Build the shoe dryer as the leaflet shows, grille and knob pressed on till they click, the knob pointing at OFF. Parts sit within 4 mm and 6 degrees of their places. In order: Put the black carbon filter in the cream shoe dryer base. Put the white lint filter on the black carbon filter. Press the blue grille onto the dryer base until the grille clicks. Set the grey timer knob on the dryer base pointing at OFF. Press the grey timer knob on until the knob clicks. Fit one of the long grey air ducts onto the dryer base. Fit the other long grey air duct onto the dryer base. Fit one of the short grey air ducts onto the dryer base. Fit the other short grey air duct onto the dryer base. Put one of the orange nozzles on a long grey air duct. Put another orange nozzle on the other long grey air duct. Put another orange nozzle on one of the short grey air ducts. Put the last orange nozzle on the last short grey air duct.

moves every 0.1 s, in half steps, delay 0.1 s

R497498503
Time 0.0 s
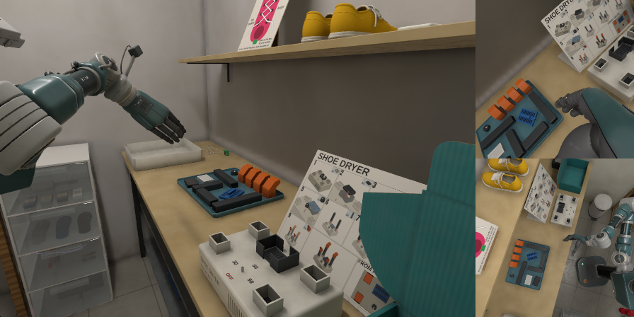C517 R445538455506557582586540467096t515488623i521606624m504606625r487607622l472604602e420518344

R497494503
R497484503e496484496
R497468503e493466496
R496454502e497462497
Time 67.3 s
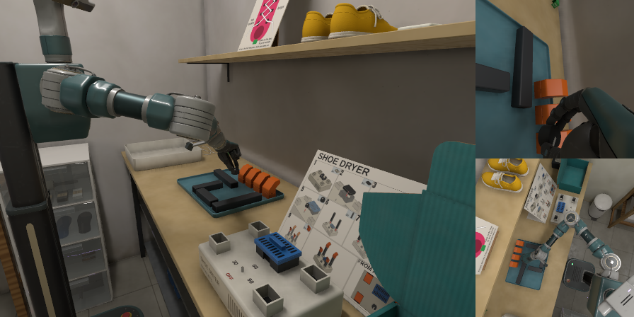C517 R493596517543590494517498598023t516530623i524566625m507569625r490543556l478542551e470528419

R497496395500520500500i498488496
R497496395500520500500e465488415
R499494394499520501500e461480413
R499494394499520501500e457480420
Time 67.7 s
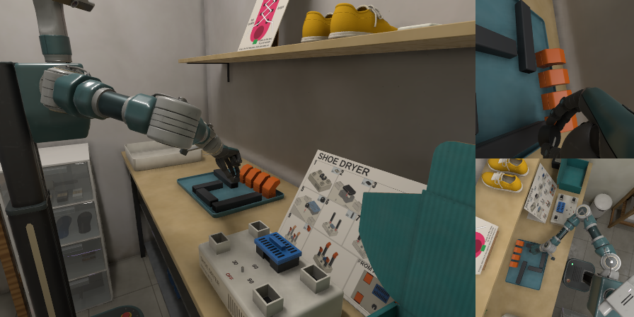C517 R493595494541590489531497595023t516530623i524566625m507569625r490543556l478542551e464527399

R499494394499520501500
R499492397501520501500
R499492397501520501500
R500490395499520501500
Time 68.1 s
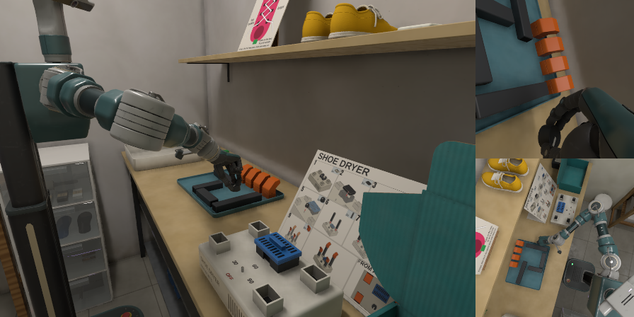C517 R494594471538591484545497589023t516530623i524566625m507569625r490543556l478542551e453523382

R500490395499520501500t503526490m499486494
R500490395499520501500
R499490394499520501500
R499490394500520503500
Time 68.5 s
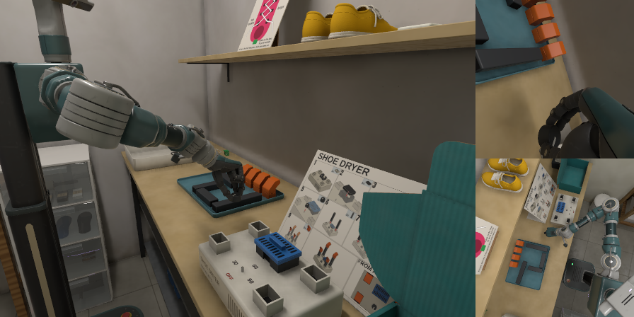C517 R494592447534591478558498581023t516530623i524566625m507569624r490543556l478542551e439517368

R500492395500520503500t503528489i498487496m499485494
R503492395499520501500
R503492395497520500500e431480468
R502494394500522500500
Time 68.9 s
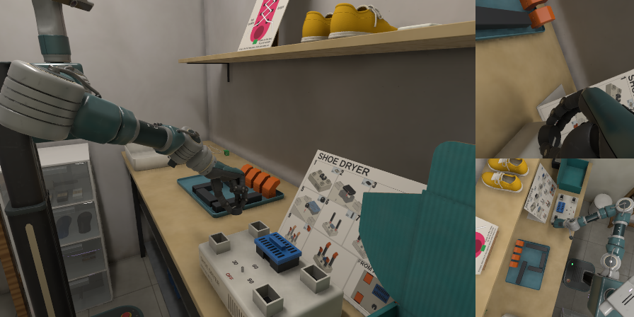C517 R495590424529592473570499572023t516530623i523566625m506568624r490543556l478542551e424511358

R503498395500522500500
R503502395499522501500
R507506397497522500500
R509514398497522500500
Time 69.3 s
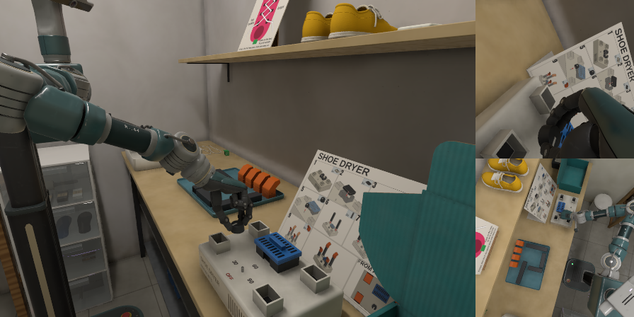C517 R496591401523592468580500559023t516530623i523566625m506568624r490543556l478542551e411507354

R510520402499522501500e480498495
R508528425500518500500
R506530453499512499500
R501520479
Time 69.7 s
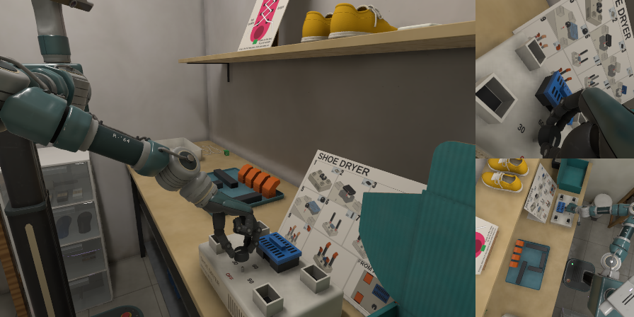C517 R498596382518592465588500547023t516530623i523566625m506568624r490543556l478542551e407506353

hold
R499498501500500500500
hold
R499500501
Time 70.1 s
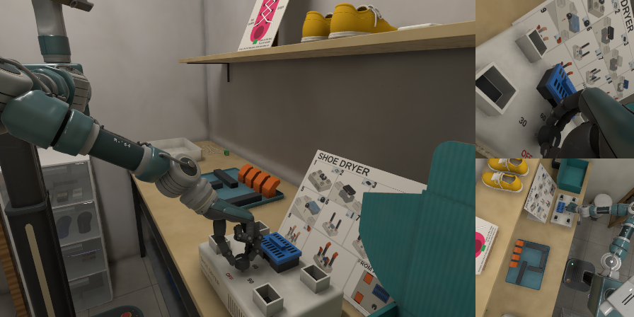C517 R498598381518592464589501546023t516530623i523566625m506568624r490543556l478542551e407507353

hold
R499500504501498501500
R502502507503496503500
R500504506
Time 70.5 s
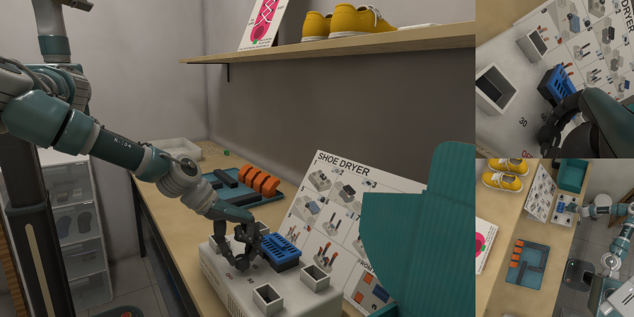C517 R498598381518592465588501547023t516530623i523566625m506568624r490543556l478542551e408506353

R499506504500500503500
R497508503
R499508501500500500500
R499508501t502528489
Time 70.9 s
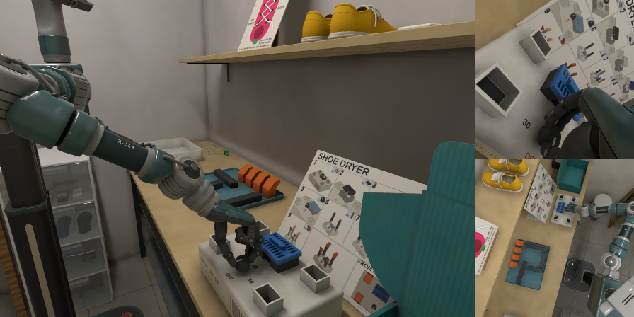C517 R498600381516593466588502548023t516530623i523566625m506568624r490543556l478542551e409506354

R499508501
R499508501
R499508501
R499506501
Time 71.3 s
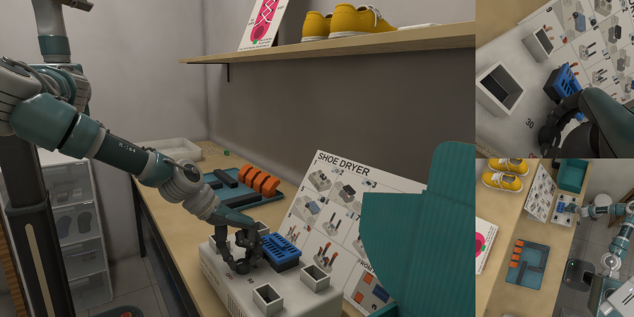C517 R498601381517593466588502548023t516530623i523566625m506568624r490543556l478542551e410507354

R499504501
hold
hold
Rt501521493i499490497m500489496
Rt500507498i500497499m500496499
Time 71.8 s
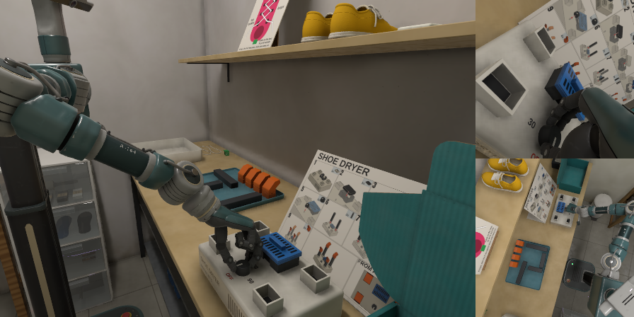C517 R498602381517593466588502548023t516530623i523566625m506568624r490543556l478542551e410507354

Rt500499500i500501500m500501500
Rt500499500m500501500
Rt500499500i500502500m500502500
Rt500499500i500503500m500502500
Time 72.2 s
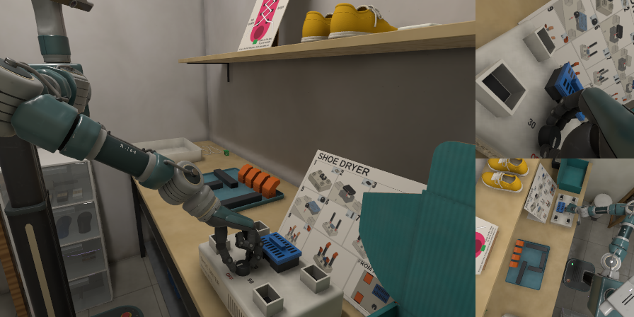C517 R498602381517593466588502548027t516527624i524568625m506570624r490543556l478542551e410507354

Rt500494500i500505500m500505500r500499501l500499501
Rt500492500r501497503l500500503
R497498503t500494501m500502501r500498506l500499504
Ri500502501m500499501r500499504l501497504
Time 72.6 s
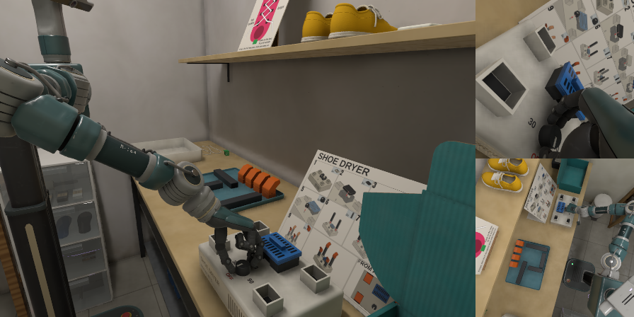C517 R498602381516593466588502548036t516523624i524572625m506574624r490541557l478541552e410508354

R499496501i500500501r500500503l501498505
R499480501t499501500r500500502
R499466501r500500502
R497470500503506500500r500500502l500500502
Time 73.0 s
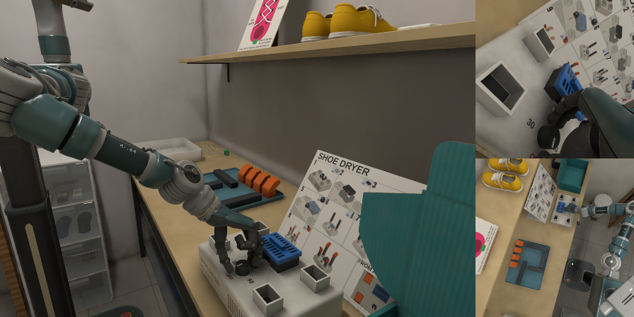C517 R499601381517593466588502548039t516520625i524573626m506574625r490540562l479539558e410507354

R501484499506514500500r500500502
R504494498507516501500r500500502
R504498498507516501500r500500502
R503498500508516500500
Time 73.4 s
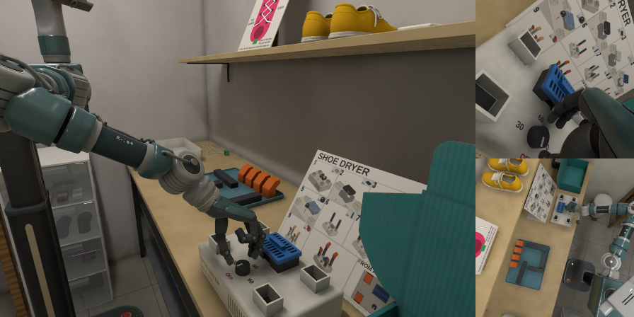C517 R499597381514594468591501541038t515520624i524573626m506573625r490540565l478539560e408506353

R503498500508518500500
R504500498508518500500
R504500498508516500500
R504498498507516501500
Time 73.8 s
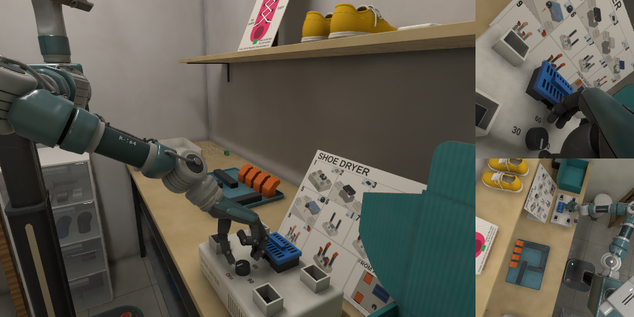C517 R500597381510596473596499529038t515520624i524573626m506573625r490540566l478539560e409507353

R503498500506516500500
R503498500507516498500
R501498499508516500500
R503498497507516501500
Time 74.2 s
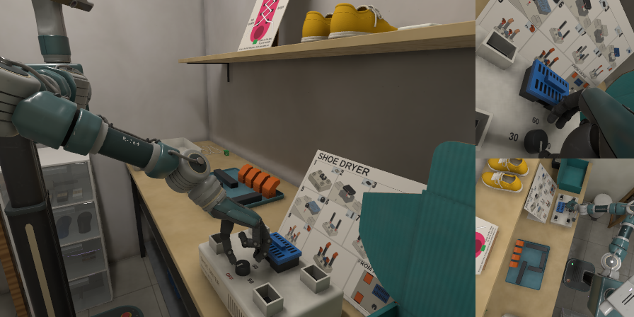C517 R501597380506597477599497517038t515520624i524573626m506573625r490540566l478539560e410508354

R504498498507516501500
R504498498508518500500
R503498500508518500500
R501500499507516501500
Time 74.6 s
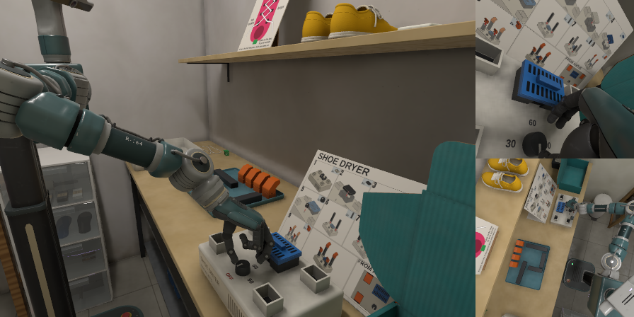C517 R502597380503598482600497504038t515520624i524573626m506573625r490540566l478539560e411508354

R504500498507516501500
R504498498508516500500
R501498499508516500500
R501498499506516500500
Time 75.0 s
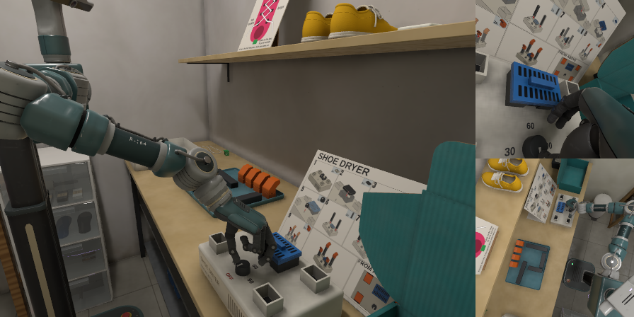C517 R503597379501599488600498492038t515520624i524573626m506573625r490540566l478539560e412509354

R503498497506516500500
R503498497508516500500
R501498499508518500500
R503500500507518501500e506510500
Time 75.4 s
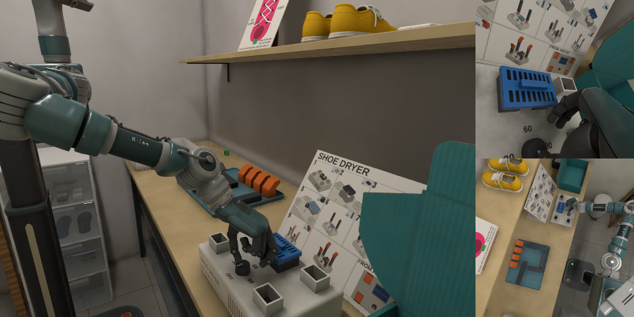C517 R504597379499600494598499480038t515520624i524573626m506573625r490540566l478539560e413509354

R503500500507516501500
R503498500508514500500
R500498497506512500500
R500498500503508500500
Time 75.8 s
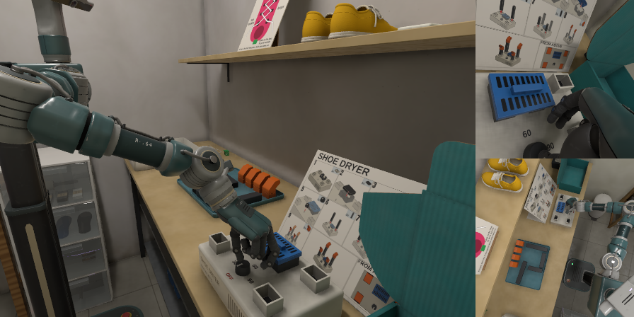C517 R505597378498600500595501468038t515520624i524573626m506573625r490540566l478539560e414511355

R499500501
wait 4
R497498503
hold
R496498502
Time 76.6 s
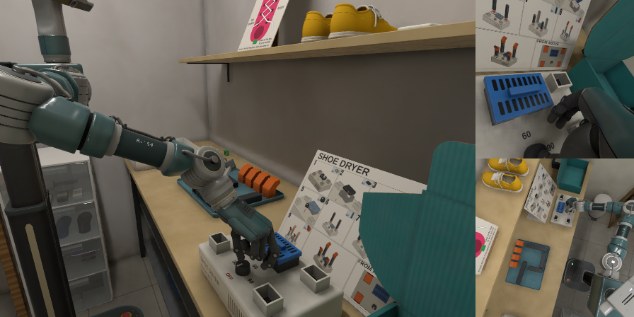C517 R505597378498600501593502464038t515520624i524573626m506573625r490540566l478539560e414511355

hold
hold
hold
R499504501
R499510501
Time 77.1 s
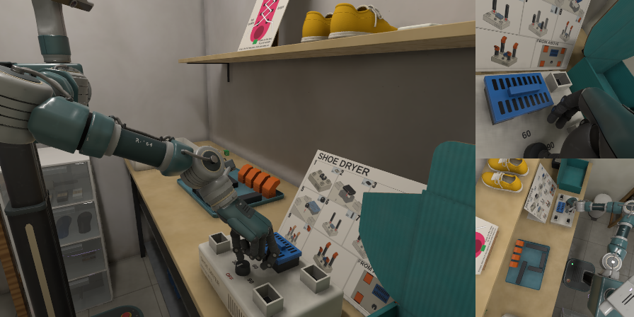C517 R505597378498600501593502464038t515520624i524573626m506573625r490540566l478539560e414511355

R499512501
R497514503
R496518502
R497528500t501500500
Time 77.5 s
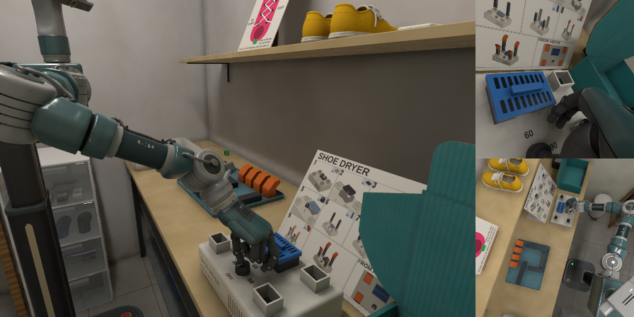C517 R505598379499600501593502465038t514520624i524573626m506573625r490540566l478539560e415511355

R499536499
R497544497t502500501
R497550497
R497554497t504500502
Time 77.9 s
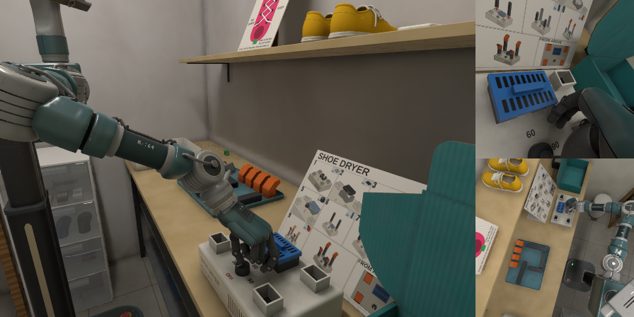C517 R505599379498600503594503465038t512521623i524573626m506573625r490540566l478539560e416511355

hold
Rt506499503
Rt507499503
Rt508499503
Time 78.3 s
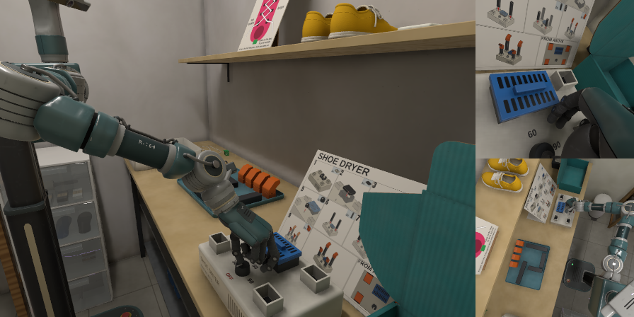C517 R505599380497600504594504465037t511521623i524573626m506573625r490540566l478539560e417511356

R496550493t510495503i500504500m500504500
R496530493t510493503i500506500m500505500
R494504494t511492503
R494468503t510491502
R493436521498498493500t508491501
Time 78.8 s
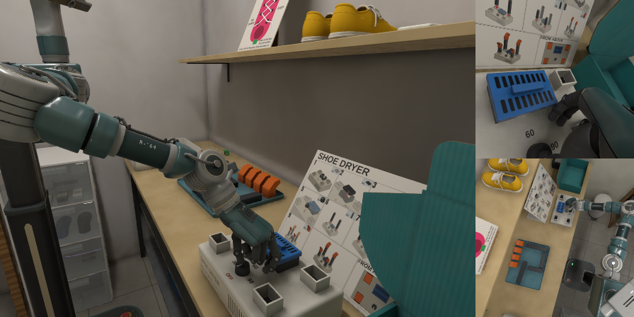C517 R505599378495600503593505465043t515520625i524578626m506578625r490540566l478539560e416511355

R487434560501492493500t498499499
R482462591506488494500t494502499e501506499
R486486605508486497500t493503499
R490498606510484498500t496502499
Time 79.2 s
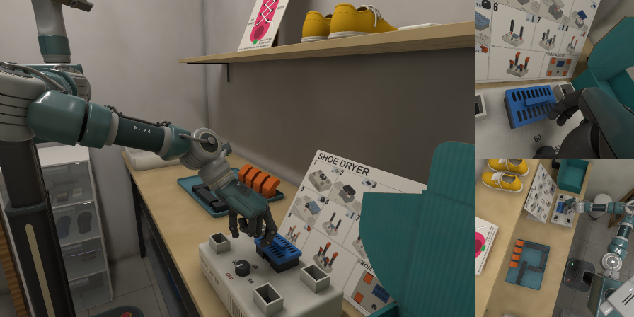C517 R503588389499600504595502470050t519513625i524579626m506578625r490540566l478539560e412511354

R490506609510484498500
R490508609510484498500
R487512609508484500500
R489514608508486500500
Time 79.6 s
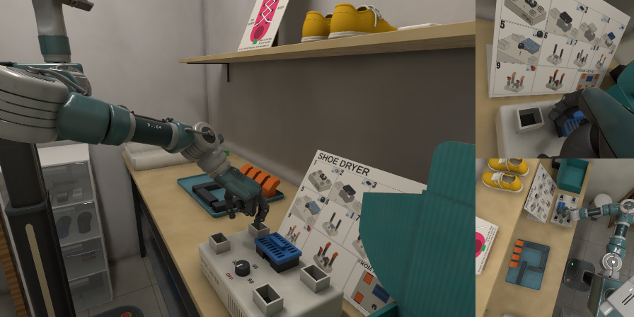C517 R501589412499599511598503481048t515515625i524579626m506578625r490540566l478539560e420512357

R489514608508486500500
R489514608508486500500
R490516606508486500500
R490516606508486500500
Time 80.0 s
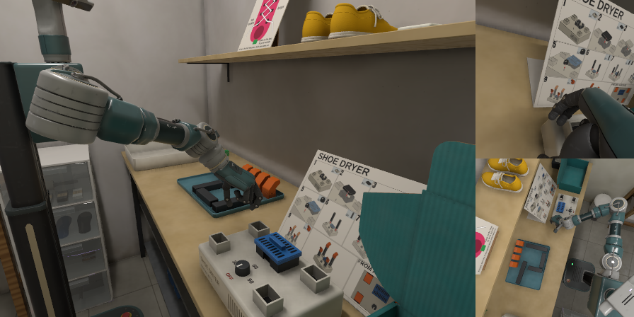C517 R499592436498599516600503492048t515515624i524579626m506578625r490540566l478539560e433514363

R490514606510486501500
R490514606510484501500e559512551
R490514606511484500500e559510559
R491512608510486498500
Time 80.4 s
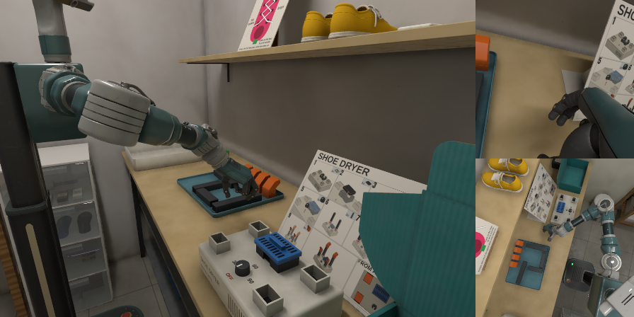C517 R497595459495597523600505503048t515515624i524579626m506578625r490540566l478539560e446518374

R491514605508486500500
R491514605510484501500
R491512608510484501500
R491512608510484501500e540522571
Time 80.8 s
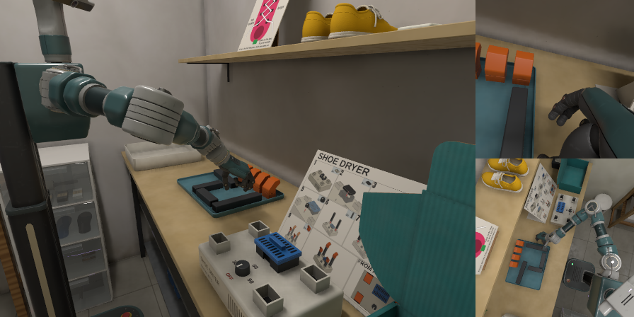C517 R496598482492595529599504515048t515515624i524579626m506578625r490540566l478539560e458522388

R490514606511482500500e536518573
R491514605511482500500
R491514605511482500500
R490514606513482501500
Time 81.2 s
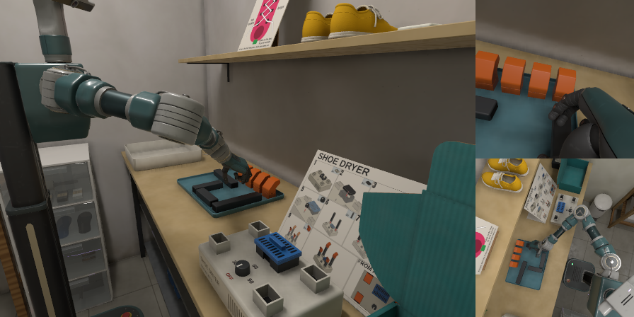C517 R494601505487593534596503528048t515515624i524579626m506578625r490540566l478539560e466526404

R488516605513482501500e518522577
R490516601511484500500e515518580
R491512585510486501500
R492510564507488501500
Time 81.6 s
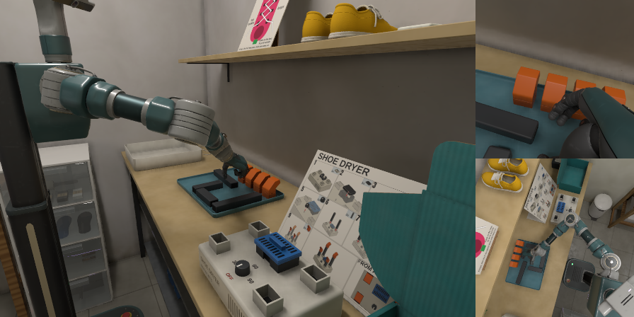C517 R492605528481590540591501540048t515515624i524579626m506578625r490540566l478539560e470531421

R495504534
hold
hold
hold
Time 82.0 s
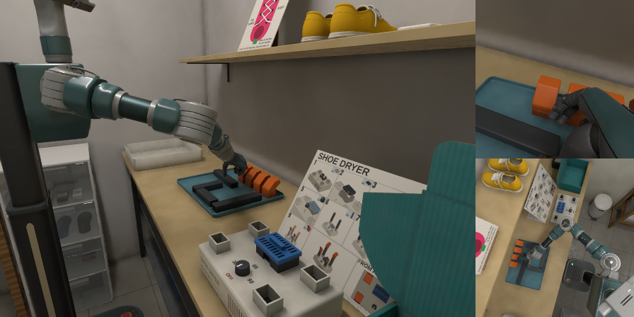C517 R491606537478588542589501545048t515515624i524579626m506578625r490540566l478539560e471533428

hold
hold
R499500501
hold
hold
R497500500
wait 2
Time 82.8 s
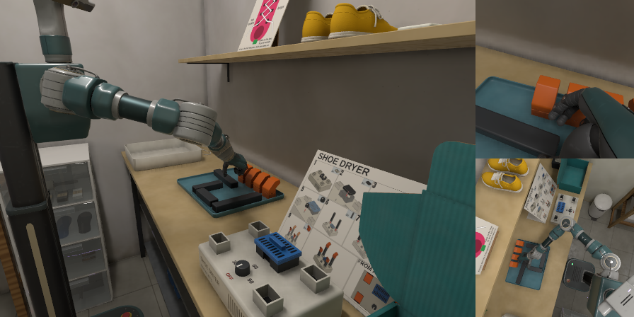C517 R491606536478588542589501545048t515515624i524579626m506578625r490540566l478539560e470533428

R499516499501500499500
R499532499
R499536499
R499530501
